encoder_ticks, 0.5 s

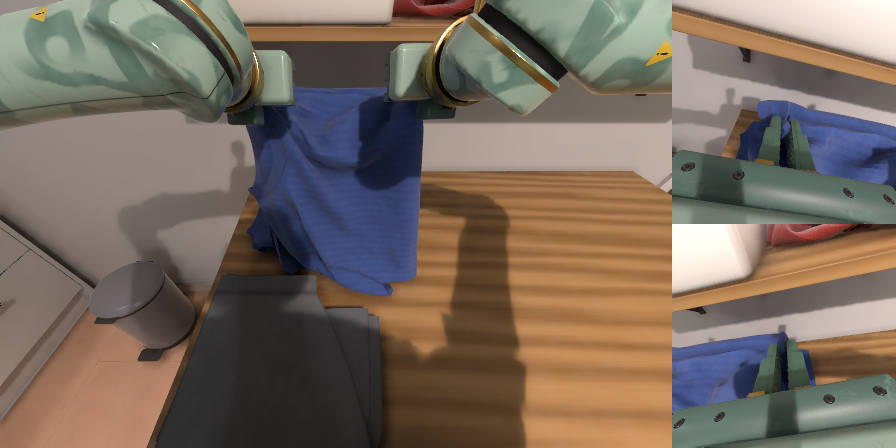R joints 137 37 -98 120 -158 90 60, 620 -104 1096, 92 10 -38, 10 -99 0, 10. L joints 124 33 -83 119 79 -111 -61, 617 103 1089, 92 0 -40, 0 -100 0, 10. Torso joints 171. Base. Head 0 45. Camera 228 0 1205, 71 0 -71, 0 -100 0
3605,2466,937,3417,250,3071,2733,10,3454,2425,1100,3405,2951,790,1352,10,171,0,0,2048,2048,2557

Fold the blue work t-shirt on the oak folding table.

3696,2473,982,3441,354,3131,2687,6,3555,2424,1130,3427,3116,720,1394,5,172,0,0,2048,2047,2557
